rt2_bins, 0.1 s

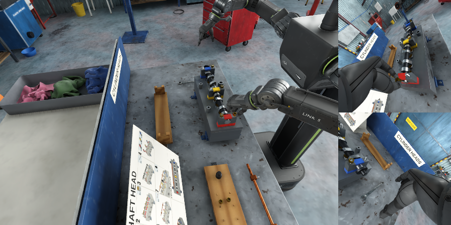R 453 -329 252, 0 0 -100, 96 27 0, 57, tips 13 -9 104, 13 85 105, 5 36 62, -8 34 55, -18 33 50. L 456 203 220, 3 -4 -100, -59 81 -5, 3, tips 13 -28 104, 13 -48 105, 6 -38 53, -9 -35 47, -18 -35 43. Base. Camera 710 674 773, 0 -68 -73, -99 9 -9

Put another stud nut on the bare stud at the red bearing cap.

0 128 128 128 128 128 128 75 128 128 128 128 128 128 128 128 128 128 128 128 128 128 128 127 126 125 128 128 126 255 128 128 128 128 128 128 128 128 128 128 128 128 128 128 128 128 128 128
